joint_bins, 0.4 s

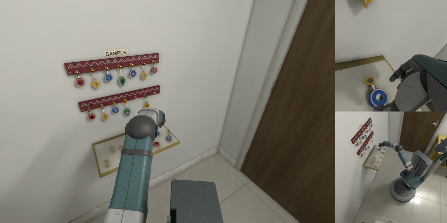R joints 91 50 73 17 27, 73 -735 857, 27 -11 -96, -39 -92 0, 39, tips 15 10 124, 15 84 126, 6 44 74. Torso joints 537. Base. Head -86 32. Camera -54 83 1511, 6 -85 -53, -100 -7 0

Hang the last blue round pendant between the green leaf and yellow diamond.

127 134 128 123 129 103 128 128 128 128 128 128 128 128 128 128 128 128 128 128 128
